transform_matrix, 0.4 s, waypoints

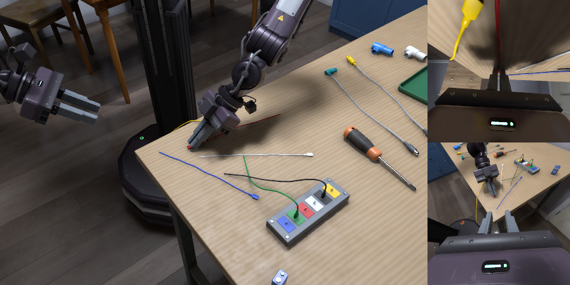R 499 83 159, -26 77 -58, 95 32 0, 28. L 408 268 16, 45 -55 -71, 78 63 0, 4. Camera 951 473 605, -67 -19 -72, -23 97 -4
right matrix: -0.183 0.947 -0.264 0.499 0.548 0.321 0.772 0.083 0.816 -0.004 -0.578 0.159; gripper: 0.028
left matrix: -0.445 0.776 0.447 0.408 0.547 0.631 -0.550 0.268 -0.709 0.000 -0.705 0.016; gripper: 0.004

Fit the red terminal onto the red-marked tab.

right matrix: -0.183 0.947 -0.264 0.500 0.548 0.321 0.772 0.083 0.816 -0.004 -0.578 0.159
left matrix: -0.445 0.776 0.446 0.412 0.547 0.630 -0.551 0.268 -0.709 -0.001 -0.706 0.021; gripper: 0.000
